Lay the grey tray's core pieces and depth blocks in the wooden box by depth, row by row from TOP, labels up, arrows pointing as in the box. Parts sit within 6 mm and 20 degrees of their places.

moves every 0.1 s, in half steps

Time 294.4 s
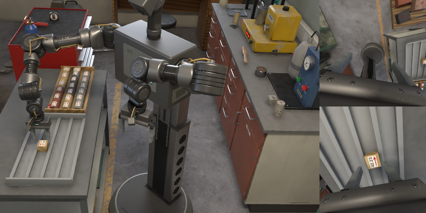C537 R365808571500600501400500496059e357703620 L489725493500600500408500539110e545640469

R499500501
hold
hold
R500516500499500499500
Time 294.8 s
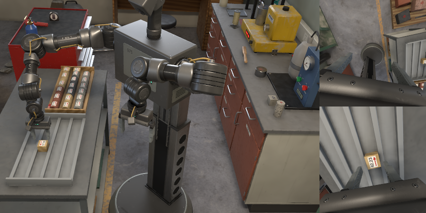C537 R364808571500600500400500496059e357703620 L489725494500600500408500539110e545640469

R499534501
R499550501
R499554501499500501500
R500546500
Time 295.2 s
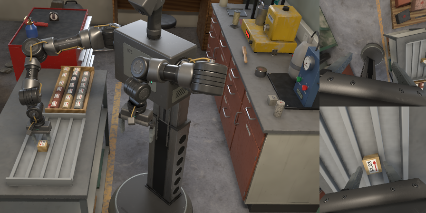C537 R364817571500600500400500495059e359709619 L489725494500600500408500539110e545640469

R501530501
R500514500
hold
hold
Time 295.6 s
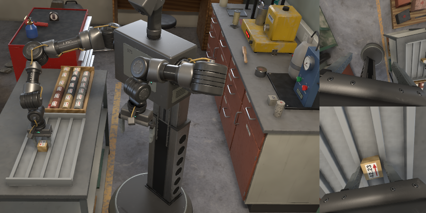C537 R364821571500600500400500496059e359712618 L489725493500600500408500539110e545640469

R500500500500500500470
hold
hold
hold
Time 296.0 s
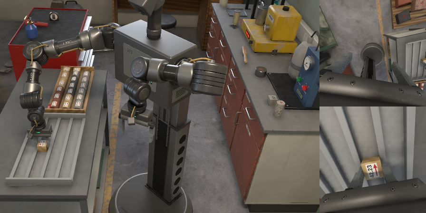C537 R364821571500600500400500495045e359712618 L489725493500600500408500539110e545640469

hold
hold
R501474501
R501446501
R500418500e489442508
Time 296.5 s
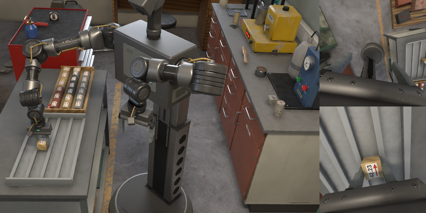C537 R364816571500600499400500496045e358709620 L489725493500600500408500539110e545640469

R501408507501504499500
R506418540501520499500
R512444578501538499500
R515472606501550499500
